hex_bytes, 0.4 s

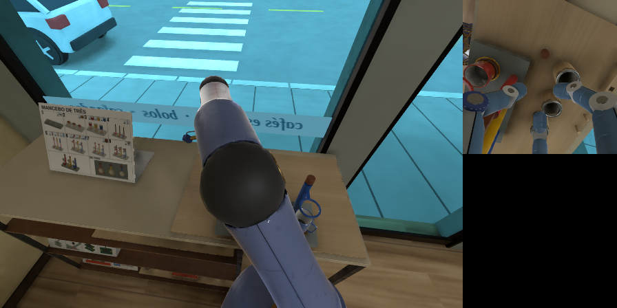R -40 490 450, 1 100 0, 28 0 96, 38, tips 0 -27 147, 23 14 147, -24 14 147. Base. Camera 698, 0 72 70, 100 0 0

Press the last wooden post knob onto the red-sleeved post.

8F1830C6A8027F0682BB9800800800800800800800800800800800800
